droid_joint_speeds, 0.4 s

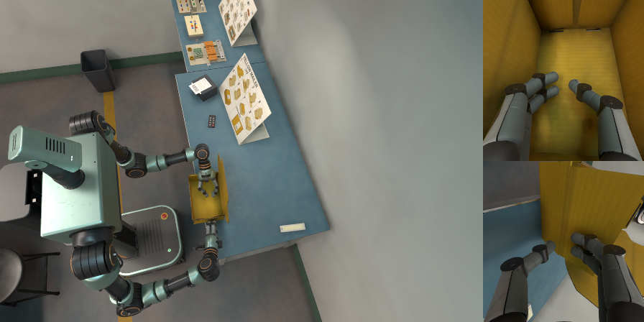R joints -4 24 108 75 -77 -82, 451 -155 897, 25 79 -56, -12 60 79, 22, tips 0 -20 145, 12 19 147, -12 18 147. L joints 10 -8 89 37 -96 -2, 468 25 824, -1 -70 -71, -99 11 -10, 14, tips 0 17 146, 12 -15 147, -12 -14 146. Torso joints 734. Base. Camera 411 -397 2167, 18 38 -91, 96 -26 8

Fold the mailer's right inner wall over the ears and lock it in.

[0.09, -0.13, 0.00, -0.19, -0.13, 0.01, 0.82, 0.000, 0.000, 0.000, 0.000, 0.000, 0.000, 0.000, 0.000, 0.000, 0.00, 0.00, 0.00, 0.00, 0.00, 0.00, 0.86, 0.000, 0.000, 0.000, 0.000, 0.000, 0.000, 0.000, -0.003, 0.000, 0.000, 0.000, 0.000, 0.000]
